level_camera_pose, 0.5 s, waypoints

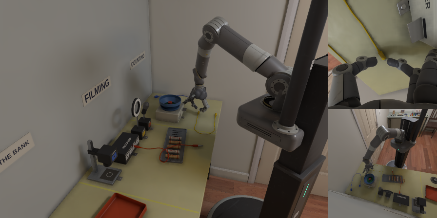R 233 799 1420, 3 100 6, -68 -2 73, 24, tips 0 -25 158, 30 122 159, 0 22 160, -30 123 159. Base. Camera 834, -1 49 87, 100 1 0
R558700605503600506432498573024t500500500i500500500m500500500r500500500 B500500500

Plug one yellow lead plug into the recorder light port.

R558708605504600507432497573024i500504496m500499500r500503497
